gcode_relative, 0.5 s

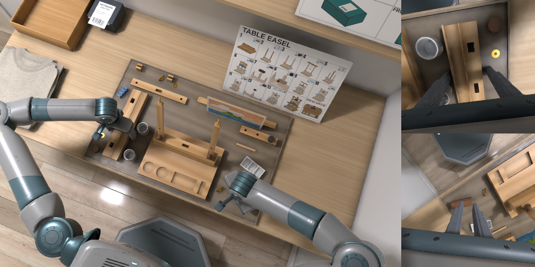R 423 -180 156, 0 0 -100, 60 80 0, 22. L 481 330 27, 0 0 -100, -7 100 0, 92. Camera 235 -135 1455, 25 12 -96, 43 -90 0

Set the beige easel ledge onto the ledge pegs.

T2 G91 G1 X0.3 Y-0.6 Z7.8 A0.0 B0.0 C0.0 S57.6
